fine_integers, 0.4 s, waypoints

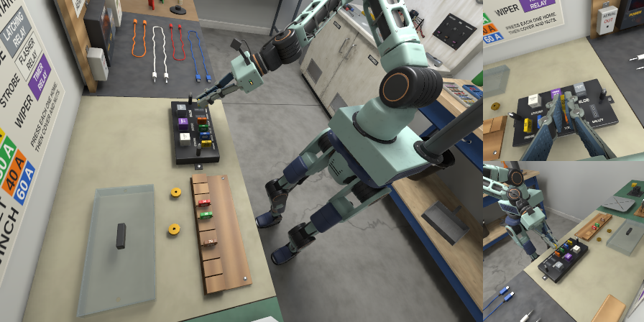R 515 -251 1002, 74 -13 -66, -17 -99 0, 7. Base. Camera 722 289 1445, -40 -50 -77, -90 38 21
51450,-25078,100235,27863,-2301,12671,739,0,0,0

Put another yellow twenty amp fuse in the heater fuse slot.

50819,-27728,96103,27885,-2296,12669,0,-7,5,2
